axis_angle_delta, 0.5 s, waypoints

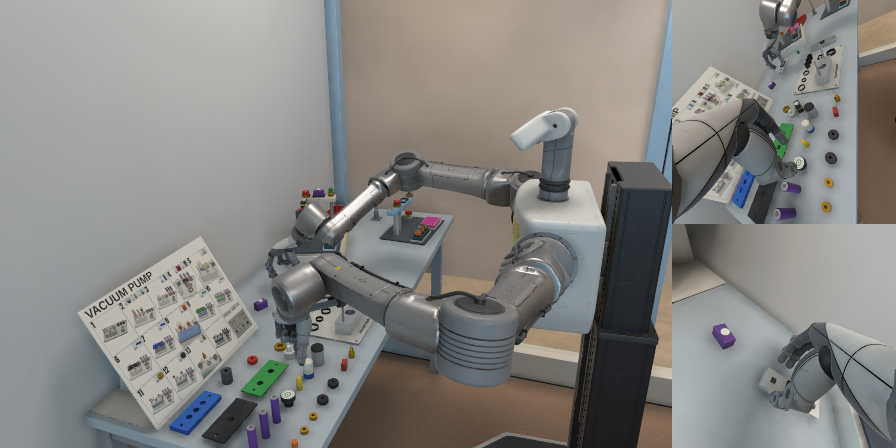R 801 -115 830, 0 0 -100, 100 -6 0, 46, tips 14 20 134, 25 82 135, 7 82 135, -11 43 71. L 545 378 932, 0 0 -100, -59 81 0, 18, tips 15 -27 134, 17 -75 135, 7 -47 80, -11 -44 71. Base. Camera 145 1240 1583, 31 -88 -36, -95 -31 -5

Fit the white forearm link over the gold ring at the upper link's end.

right position: 0.0 0.0 -3.2; rotation: 0.56 -0.38 0.74 0.6; gripper: 4.6; thumb: 0.0 0.0 0.0; index: 0.0 0.0 0.0; middle: 0.0 0.0 0.0; ring: 0.0 0.0 0.0
left position: 0.0 0.0 0.0; rotation: 0.97 0.23 -0.03 0.1; gripper: 1.8; thumb: 0.0 0.0 0.0; index: 0.0 0.0 0.1; middle: 0.0 0.0 0.0; ring: 0.0 0.0 0.0
base: 0.0 0.0 0.0
